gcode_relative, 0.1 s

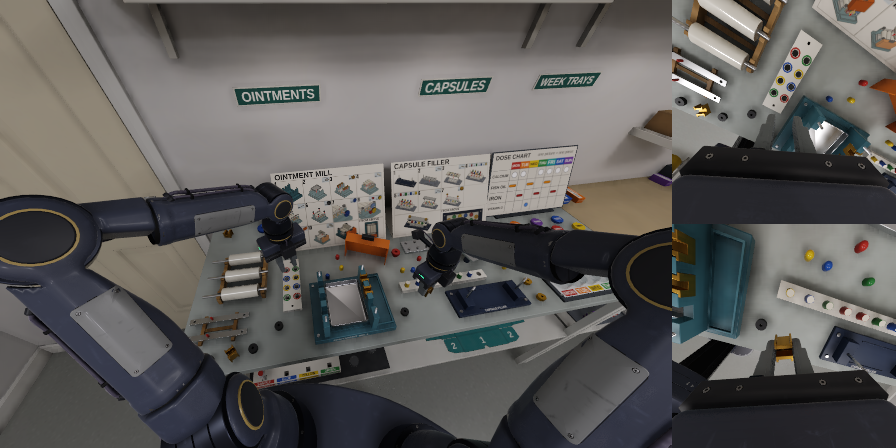R 445 -176 115, 1 0 -100, 68 -73 1, 23. L 413 219 174, 0 0 -100, 71 -71 0, 24. Base. Camera 54 15 705, 71 13 -69, 18 -98 0

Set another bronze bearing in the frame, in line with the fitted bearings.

T1 G91 G1 X-9.9 Y24.8 Z9.0 A-0.1 B0.0 C-3.9 S0.0
